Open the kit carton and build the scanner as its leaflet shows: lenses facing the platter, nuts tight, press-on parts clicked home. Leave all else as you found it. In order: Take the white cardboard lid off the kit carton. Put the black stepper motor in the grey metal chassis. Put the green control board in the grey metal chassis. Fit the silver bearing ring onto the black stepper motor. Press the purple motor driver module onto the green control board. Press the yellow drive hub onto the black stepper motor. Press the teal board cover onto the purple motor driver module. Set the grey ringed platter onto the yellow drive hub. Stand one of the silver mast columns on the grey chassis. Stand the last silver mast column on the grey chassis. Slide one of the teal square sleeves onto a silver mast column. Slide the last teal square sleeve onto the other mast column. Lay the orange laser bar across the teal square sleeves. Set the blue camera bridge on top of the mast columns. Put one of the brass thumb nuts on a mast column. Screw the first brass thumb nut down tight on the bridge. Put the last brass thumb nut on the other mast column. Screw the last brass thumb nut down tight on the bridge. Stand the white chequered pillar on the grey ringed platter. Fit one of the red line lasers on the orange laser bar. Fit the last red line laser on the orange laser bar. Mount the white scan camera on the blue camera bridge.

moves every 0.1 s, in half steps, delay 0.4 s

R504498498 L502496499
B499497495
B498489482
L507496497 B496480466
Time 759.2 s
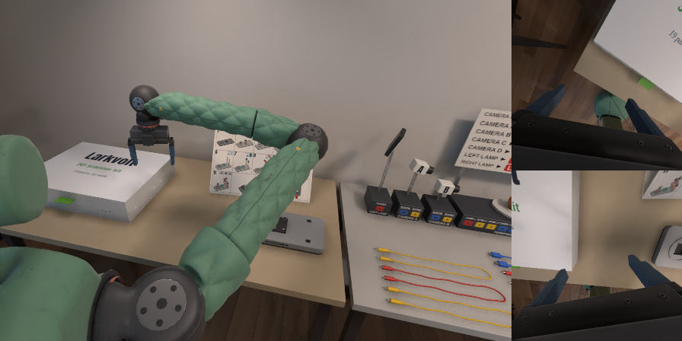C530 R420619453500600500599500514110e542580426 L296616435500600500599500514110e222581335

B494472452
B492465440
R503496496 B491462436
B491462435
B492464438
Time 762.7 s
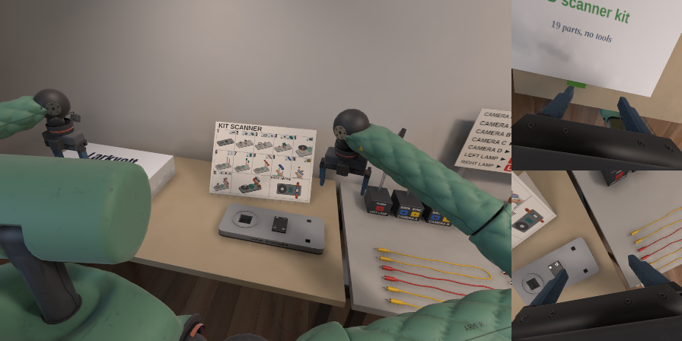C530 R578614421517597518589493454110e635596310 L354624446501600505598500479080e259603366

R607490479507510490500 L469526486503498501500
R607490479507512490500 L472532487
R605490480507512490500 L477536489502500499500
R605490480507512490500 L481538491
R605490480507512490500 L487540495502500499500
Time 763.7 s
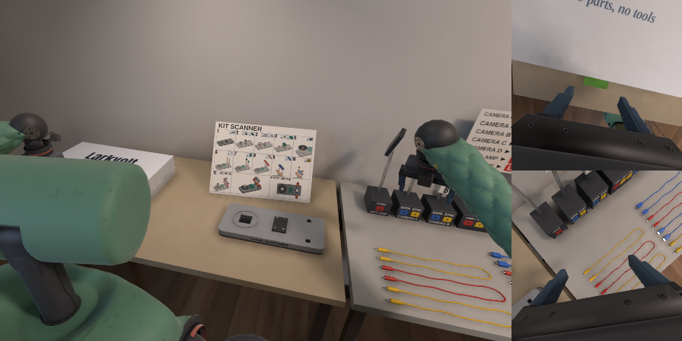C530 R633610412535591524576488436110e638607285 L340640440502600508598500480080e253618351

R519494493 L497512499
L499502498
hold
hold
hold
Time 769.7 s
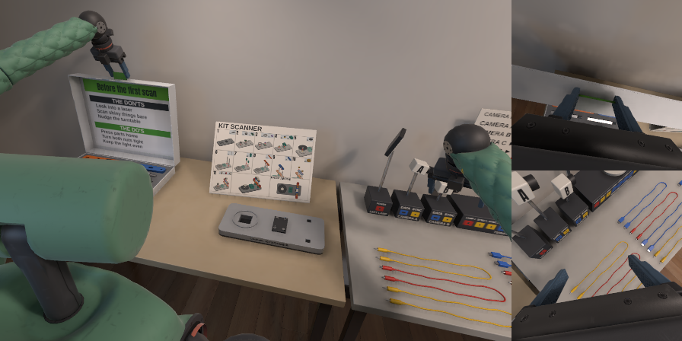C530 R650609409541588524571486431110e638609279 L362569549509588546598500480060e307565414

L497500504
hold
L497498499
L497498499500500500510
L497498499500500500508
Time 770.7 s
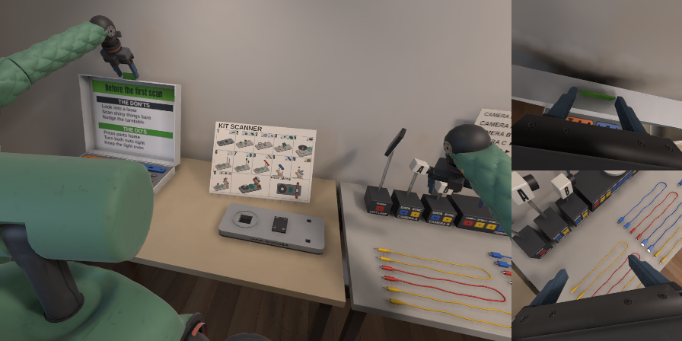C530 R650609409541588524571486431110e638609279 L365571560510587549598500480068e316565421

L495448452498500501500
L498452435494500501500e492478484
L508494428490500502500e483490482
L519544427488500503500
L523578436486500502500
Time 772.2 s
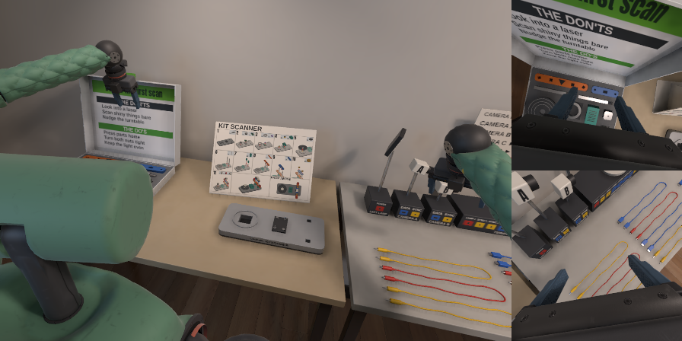C530 R650609409541588524571486431110e638609279 L377596523505595530598501480068e298571410

L525580440487500501500e500520509
L526578442487500501500e500522509
L526582442486500502500e504524514
L526580442486500502500e508524516
L527578443487500501500e509518515
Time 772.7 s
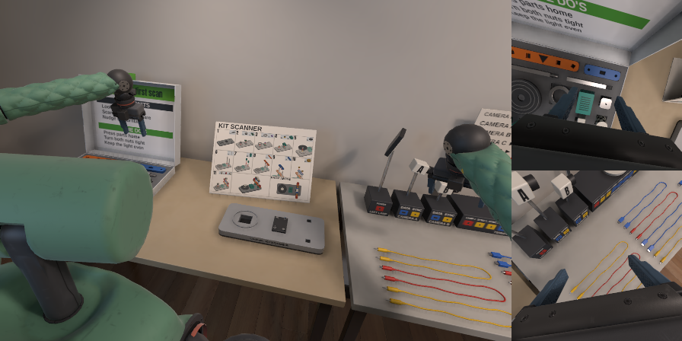C530 R650609409541588524571486431110e638609279 L385621506503599516598500480068e293578409

L521572450487500501500
L515562460490500502500
L510548473492500502500
L504534485
L501516493497500499500
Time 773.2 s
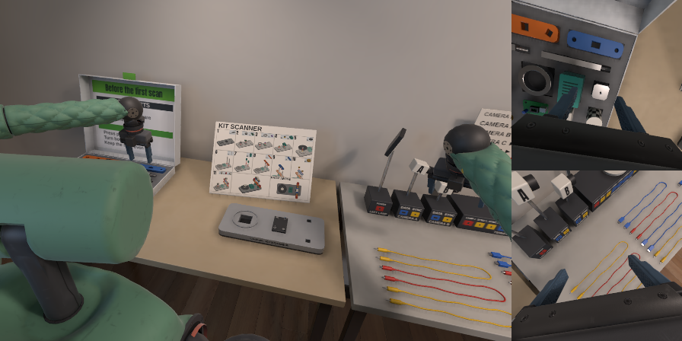C530 R650609409541588524571486431110e638609279 L393643491501600504598500480068e293584410

hold
L497498499
hold
hold
hold
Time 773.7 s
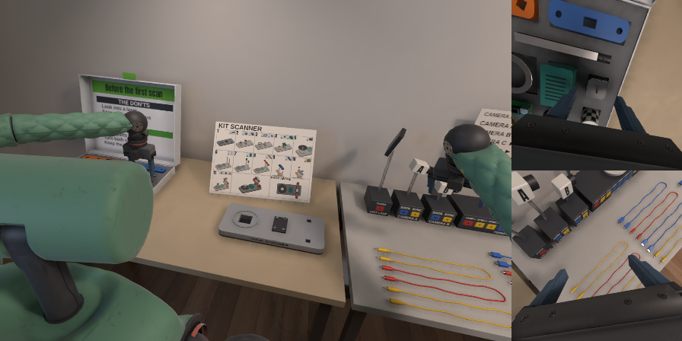C530 R650609409541588524571486431110e638609279 L394651487500600500598500480068e293587411

L497498499500500500488
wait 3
L499504498
L498514501
L498526501
L498530501
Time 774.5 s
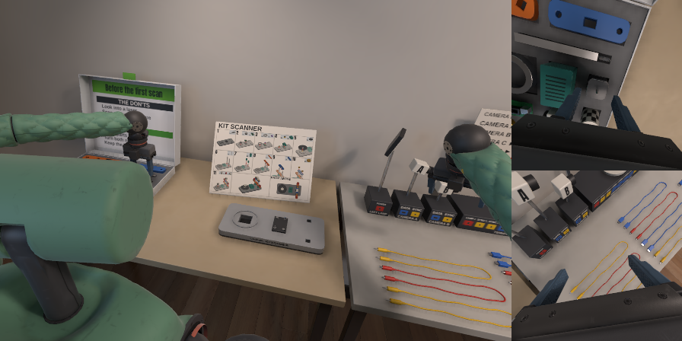C530 R650609409541588524571486431110e638609279 L394651487500600500598500480056e293587412

L497528499e510506511
L497520499
L499512498
hold
hold
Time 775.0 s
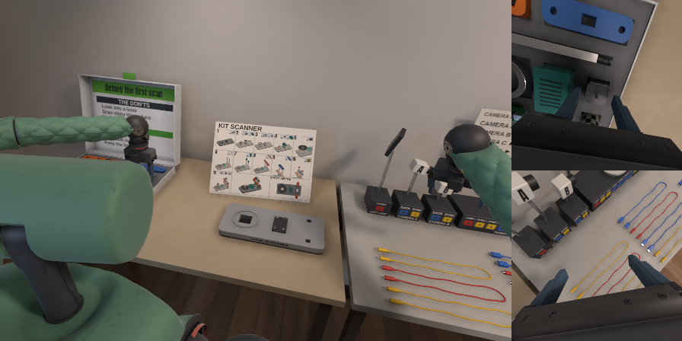C530 R650609409541588524571486431110e638609279 L394657488500600500598500480056e293589413

hold
L497496499500500500478
hold
hold
hold
hold
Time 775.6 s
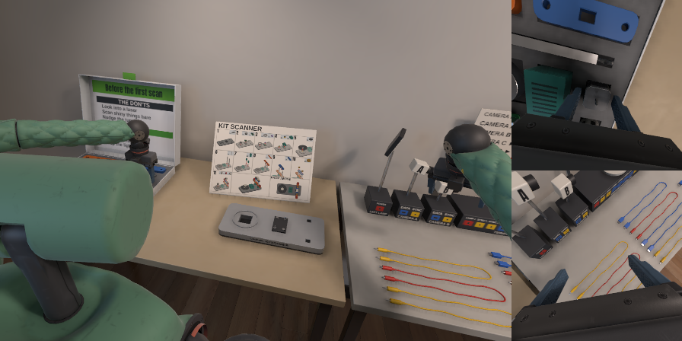C530 R650609409541588524571486431110e638609279 L395660488500600500598500480056e293589413

hold
L496490497
L496472497500500500490
L503444496
L514416491e519468507
L537420480e528462513
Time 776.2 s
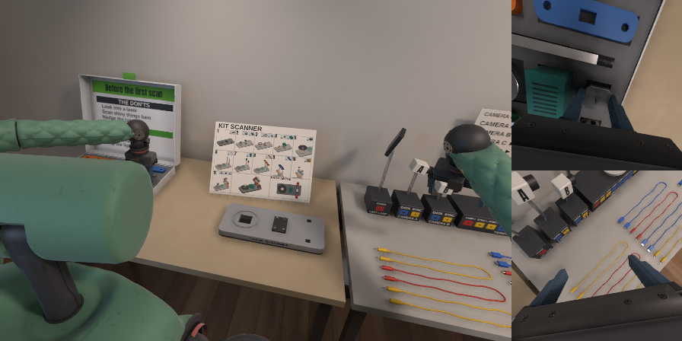C530 R650609409541588524571486431110e638609279 L394659488500600500598500480042e293589413

L568446466e544468528
L588480457e553478537
L593498454e559482541
L595502453e564482543
L595504453e567484544
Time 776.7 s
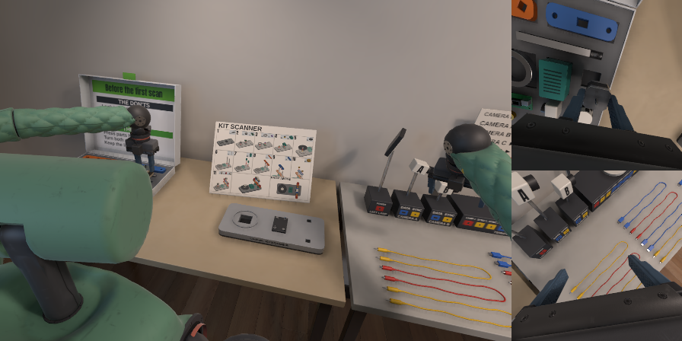C530 R650609408541588524571486431110e638609279 L400644485500600500598500480042e295583413

L594504452e571484544
L594504452e575486542
L595502453e579486542
L595504453e583488541
L595502453e587486539
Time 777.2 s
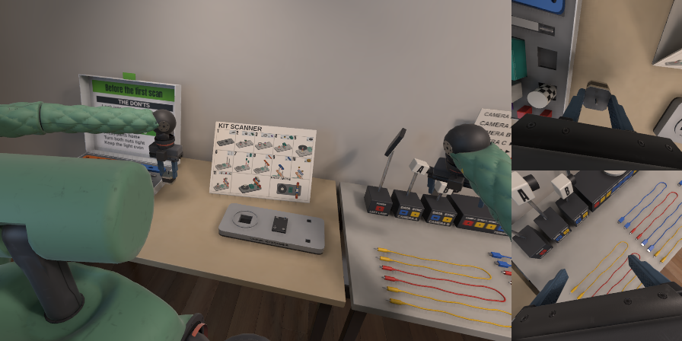C530 R650609409541588524571486431110e638609279 L429644472499600500598501480042e313576424

L595504453e590490537
L595502453e594490536
L593504452e594492531
L594504452e600494531
L593504454e599496527
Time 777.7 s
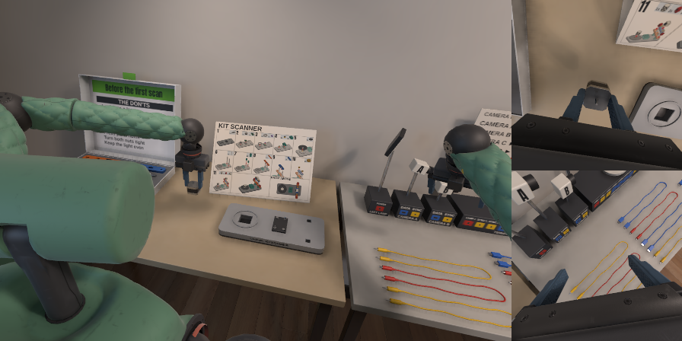C530 R650609409541588524571486431110e638609279 L456646460499600500598501480042e334571433

L595502453e604496524
L593502454e606498519
L584506458e595504515
L571514463e586510513
L552518474e568516513
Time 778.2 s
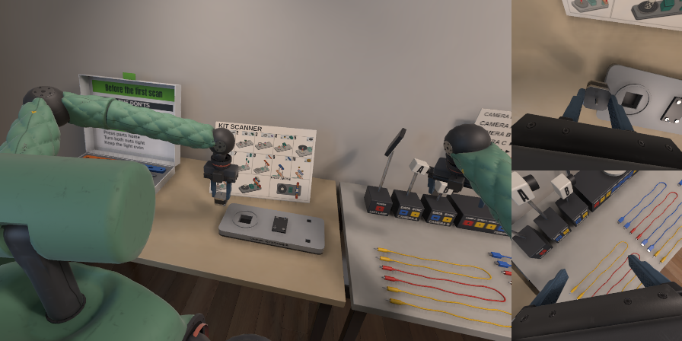C530 R650609409541588524571486431110e638609279 L480648449499600500598501480042e353568439

L526522486e543518511
L508518494
L501506497
hold
hold
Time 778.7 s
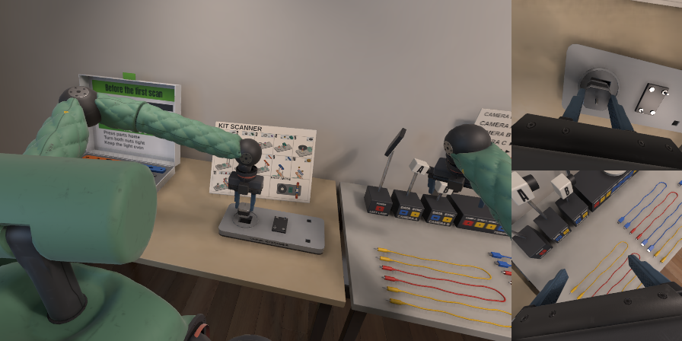C530 R650609409541588524571486431110e638609280 L500653440499600500598501480042e376569443

hold
L496496497
L495498498
L495502498
L497504499
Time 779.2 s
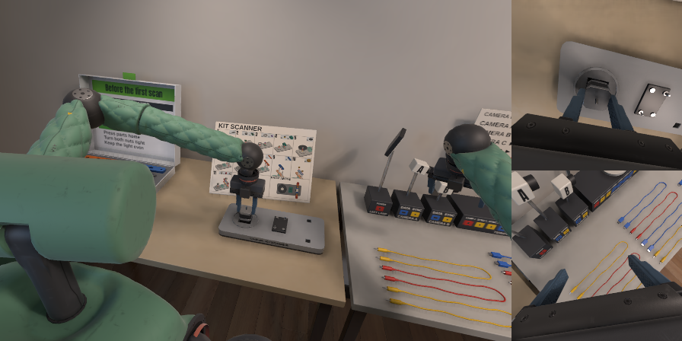C530 R650609409541588524571486431110e638609279 L500655440500600500598500480042e377569443

L499506498
L499506498
L497506499
L497506499
L497508499
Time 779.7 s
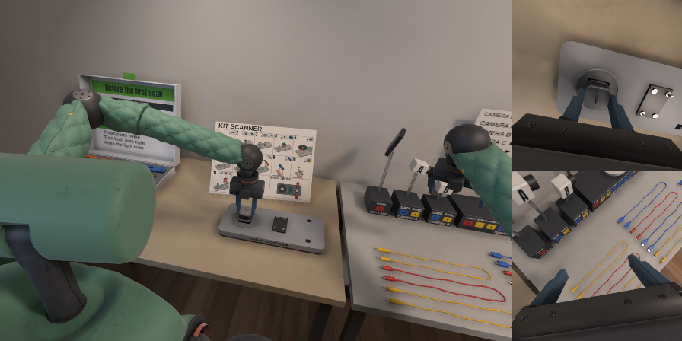C530 R650609409541588524571486431110e638609279 L500656440500600500598500480042e377570443

L497508499
L497506499
L499506498
L499506498
L497506499
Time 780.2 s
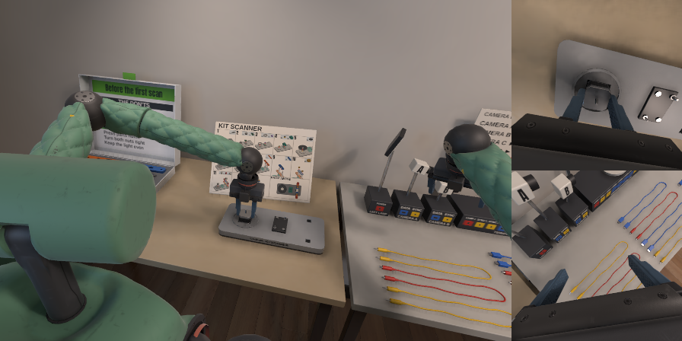C530 R650609409541588524571486431110e638609280 L500659439500600500598500480042e377572444

L497502499
hold
hold
L499498498500500500514
hold
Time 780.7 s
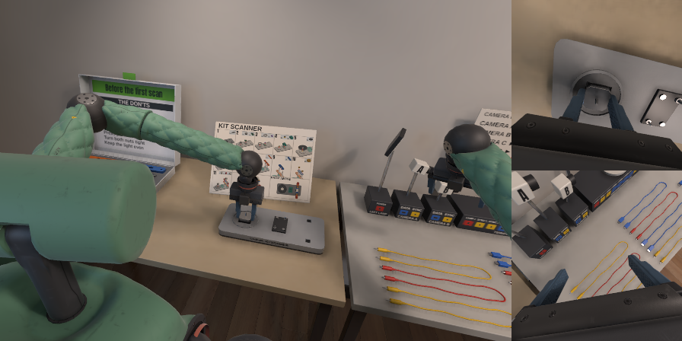C530 R650609409541588524571486431110e638609280 L500662439500600500598500480042e378573445

hold
L497498499
L497486499
L496464497e505486496
L483444501500494500500e489474490
L455434508500482500500e460470485
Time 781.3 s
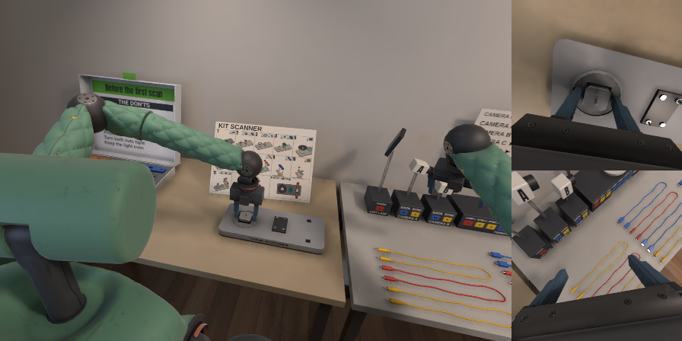C530 R650609409541588524571486431110e638609279 L500662439499600500598500480056e378573445

L425442515500474500500e433478485
L406468520500472500500e418490485
L396488522500470500500e411500484
L394496523500470500500e410504482
L394498523500470500500e408506479
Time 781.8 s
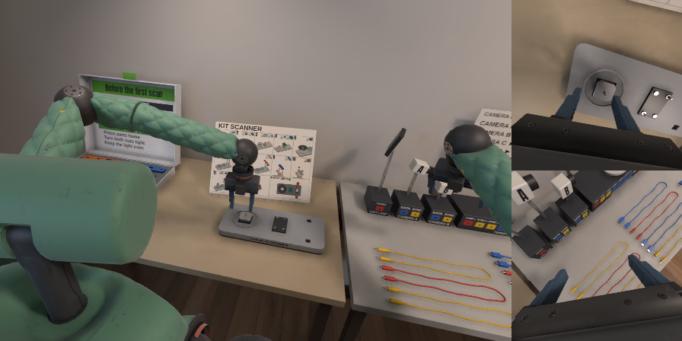C530 R650609409541588524571486431110e638609280 L494650441500600500599500488056e372567442

L396496522500470500500e414510476
L393496521500470500500e414512472
L393496521500470500500e415514469
L395498520501470502500e419514467
L394498523501470502500e420516465
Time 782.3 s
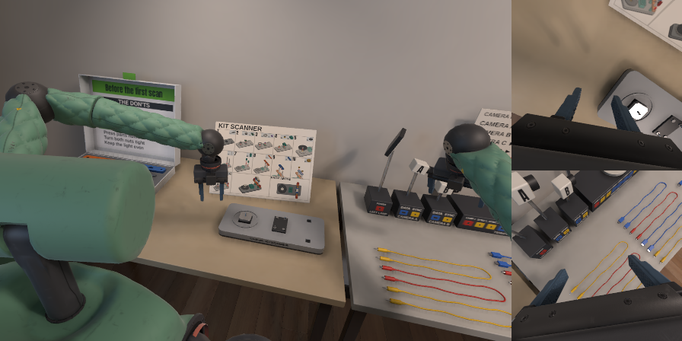C530 R650609409541588524571486431110e638609279 L463648447500600500598500519056e340566434

L394496523500470500500e420518460
L391496522500470500500e420520456
L391498522500470500500e423524454
L394498523498472501500e429526456
L396496522498472501500e435526455
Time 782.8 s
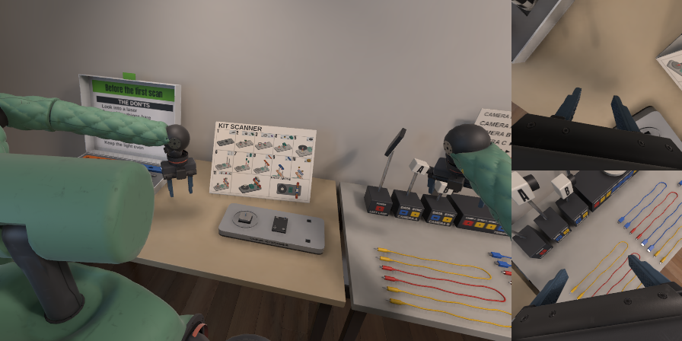C530 R650609409541588524571486431110e638609279 L435648454500600500589500546056e314569422

L396498522501470502500e436528453
L393498521501470502500e438532452
L396496522501472502500e443532454
L396496522500470500500e447532452
L396498522500470500500e451532452
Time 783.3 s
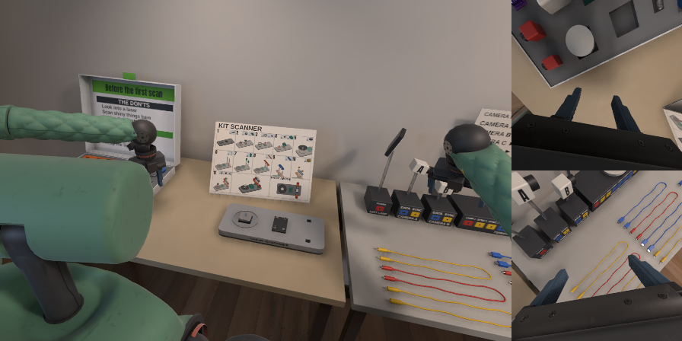C530 R650609409541588524571486431110e638609279 L409648459500600500575500566056e296574410

L393498521501472502500e453532451
L396498522501472502500e459530455
L394498523500470500500
L393498521500470500500
L401504520501472502500
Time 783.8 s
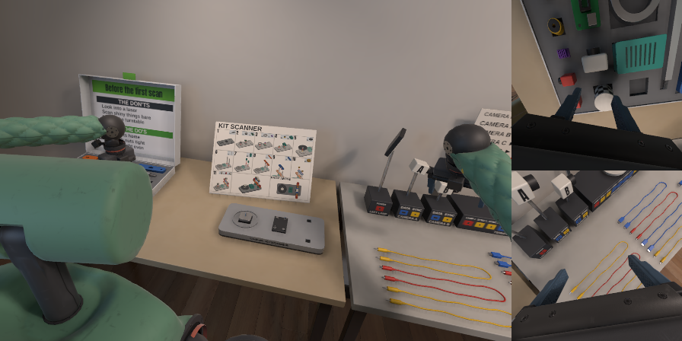C530 R649609409541588524571486431110e638609279 L381648465500600500554500584056e279584394

L419514516501476502500
L442522512501482502500
L466528507500486500500
L486522502500492500500
hold
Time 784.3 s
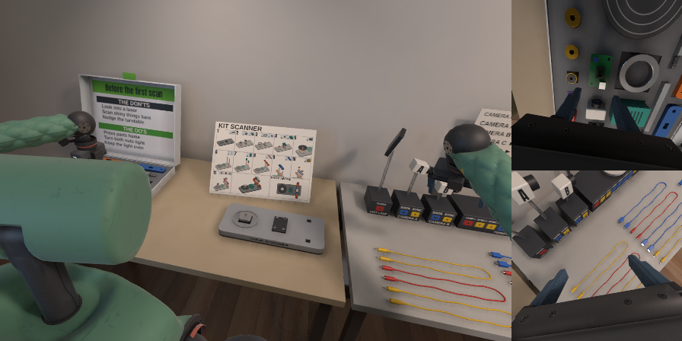C530 R649609409541588524571486431110e638609279 L354649471500600500529500596056e267595380

L499498498
hold
L499498498
L499504498
L500516500500498500500
L500522500
